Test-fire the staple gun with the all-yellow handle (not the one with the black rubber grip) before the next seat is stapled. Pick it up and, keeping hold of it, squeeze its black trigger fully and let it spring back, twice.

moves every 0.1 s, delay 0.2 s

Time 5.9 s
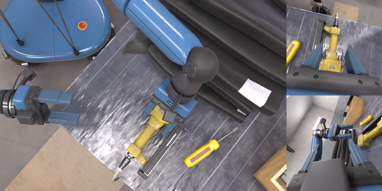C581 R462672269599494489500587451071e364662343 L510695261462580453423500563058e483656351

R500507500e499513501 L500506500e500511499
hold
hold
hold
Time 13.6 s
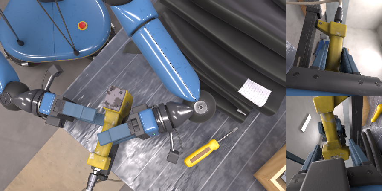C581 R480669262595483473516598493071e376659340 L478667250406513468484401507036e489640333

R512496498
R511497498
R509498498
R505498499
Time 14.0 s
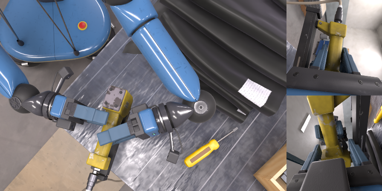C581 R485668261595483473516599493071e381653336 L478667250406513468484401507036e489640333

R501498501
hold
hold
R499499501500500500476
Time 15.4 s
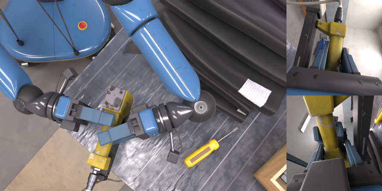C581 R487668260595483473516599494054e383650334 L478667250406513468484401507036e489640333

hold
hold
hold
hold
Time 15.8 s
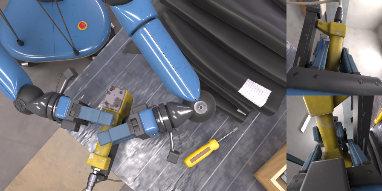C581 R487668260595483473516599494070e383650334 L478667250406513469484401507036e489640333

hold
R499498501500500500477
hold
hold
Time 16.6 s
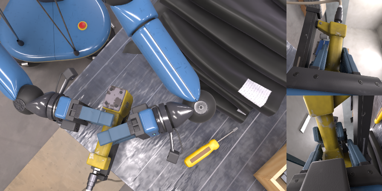C581 R487668260595483473516599494055e383650335 L478667250406513468484401507036e489640333

hold
L500498501501500499500
R500499502499500500490
R499499502499500501516
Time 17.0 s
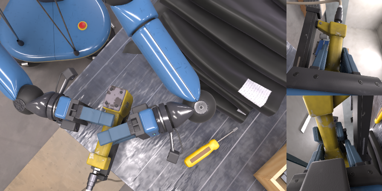C581 R487668260595483473516599494054e383650334 L478667250406512469485401507036e489640333

hold
hold
R500497501499500500500
L499496501
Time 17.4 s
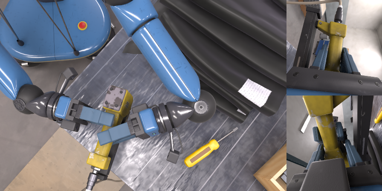C581 R487668261595483473516599494068e383651335 L478667250406513468484401506036e489640333

R499499501
hold
hold
hold
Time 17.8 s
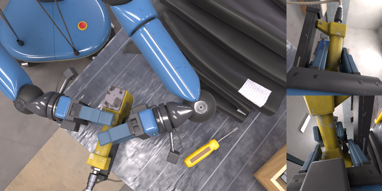C581 R487668260595483473515599494070e383651335 L478667250406514469484402506036e489641333

R491501504
R481502506
R473503508
R470503509 L500498501
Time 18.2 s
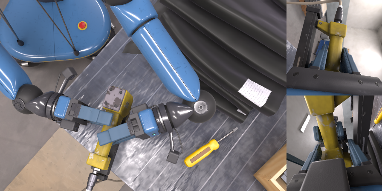C581 R484669261595484473515599494070e379656338 L478667250406513469484402506036e489641333

R466504511 L502502501498501496500
R464504511 L504506502496502492500
R470504509 L507511503494503488500
R479502506 L510516503492503484500
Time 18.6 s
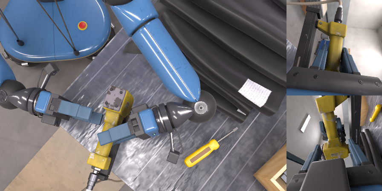C581 R470671265595484473515599494070e367668347 L479669250406517469480403509036e490639332

R490500504 L512518503491504482500
R497500502 L512518503490505481500
L513518503490505480500
L513519502490504480500
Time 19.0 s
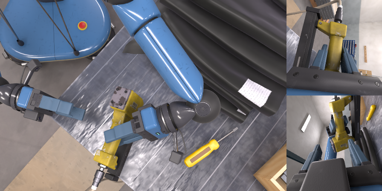C581 R463672267595483473515599493070e364671350 L483677251411535471457413524036e491638332

L512519502490504481500
L512518503490504481500
L513518503490504480500
L514518502490505480500
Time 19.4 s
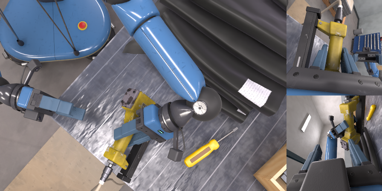C581 R463672267595483473515599494070e364671350 L489687252423556470436434541036e488644335

L514517501490505480500
L514517502490504481500
L514517502489504480500
L514516502489504480500
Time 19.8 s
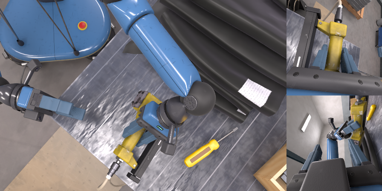C581 R463672267595483473515599494070e364671350 L496696252440572464424464554036e485652340

L512517501491504482500
L510519501493503486500
L506520501495501492500
L502520501498500497500
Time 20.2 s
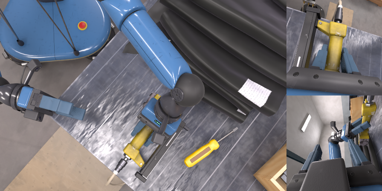C581 R463672267595483473515599493070e364671350 L501706252458580456423494563036e481659345

L500518501
L500514501
L500510501
L500506501
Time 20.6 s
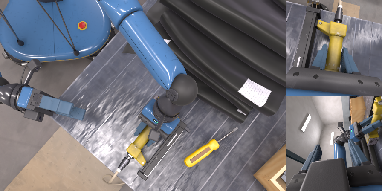C581 R463672267595483473515599494070e364671350 L502716252461580454423499564036e480659345

L500504501
L500504502
hold
L500500502
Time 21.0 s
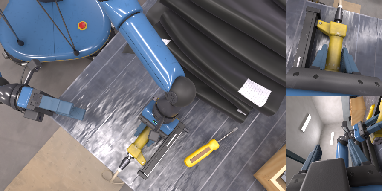C581 R463672267595483473515599493070e364671350 L502720252461580454423499563036e481658345

hold
hold
hold
R500499500
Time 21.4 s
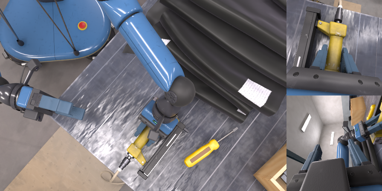C581 R463672267595483473515599493070e364671350 L502720252462580454423500564036e481659345

hold
hold
R501500500
L500497501
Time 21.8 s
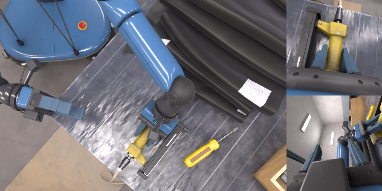C581 R463672267595483473515599493070e364671349 L502720252462580454423500564036e481659345

R500499501
hold
hold
hold
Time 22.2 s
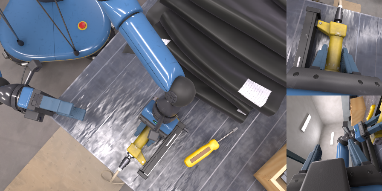C581 R463672267595483473515599493070e364671349 L502720252461580454423499564036e481659345

L500497501
hold
hold
hold
L499499501500500500520
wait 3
L500500501
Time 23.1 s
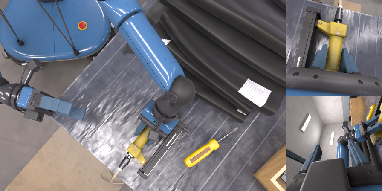C581 R463672267595483473515599493070e364671349 L502720252461580454423500564047e481659345

hold
L502498501
L505491506
L508483511
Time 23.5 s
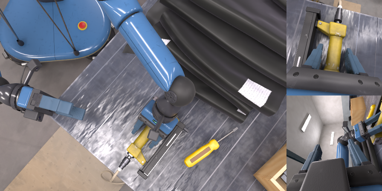C581 R463672267595483473515599493070e364671349 L502719253461580454423499564056e481659345

L510474513
L510465512
L508460511500500500500
L506460509
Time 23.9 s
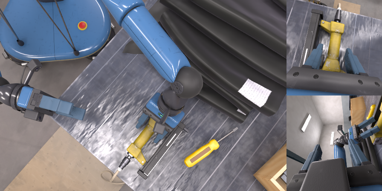C581 R463672267595483473516599493070e364671349 L507708258462580454423499563056e481661349

L504469506
L503480503
L501490501
hold
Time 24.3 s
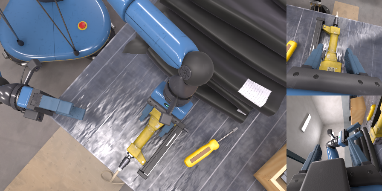C581 R463672267595483473516599493070e364671349 L509695261462580454423500563056e482661350

hold
hold
hold
hold
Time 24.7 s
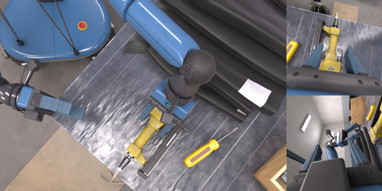C581 R463672267595483473515599493070e364671349 L509694260462580454423499563056e483661350

hold
hold
hold
hold
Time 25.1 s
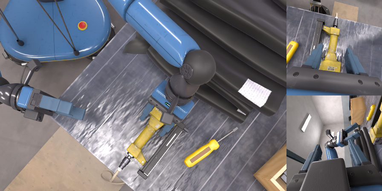C581 R463672267595483473515599493070e364671349 L509694260462580454423499563056e483661350

done
